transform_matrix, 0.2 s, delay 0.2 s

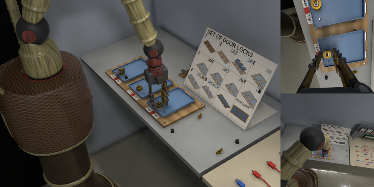R 477 -154 878, 1 0 -100, 100 9 1, 41. Base. Camera 86 -1443 1959, 19 77 -61, 95 -31 -10
matrix: -0.089 0.996 0.008 0.477 0.996 0.089 0.001 -0.154 0.000 0.008 -1.000 0.878; gripper: 0.041
base: 0.000 0.000 0.000

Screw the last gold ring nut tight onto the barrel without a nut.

matrix: -0.849 0.528 0.002 0.477 0.528 0.849 0.002 -0.154 -0.001 0.003 -1.000 0.877
